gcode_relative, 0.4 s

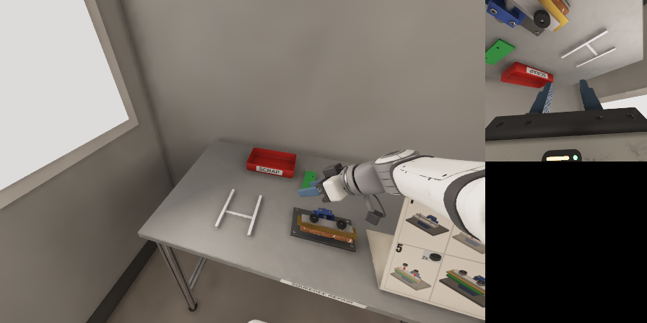R 430 78 200, 39 58 -71, -79 61 7, 44. Camera 8 170 590, 78 18 -60, 23 -97 0

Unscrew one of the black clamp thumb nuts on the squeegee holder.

G91 G1 X2.2 Y-27.6 Z-22.2 A-13.6 B5.1 C-22.4 S44.3
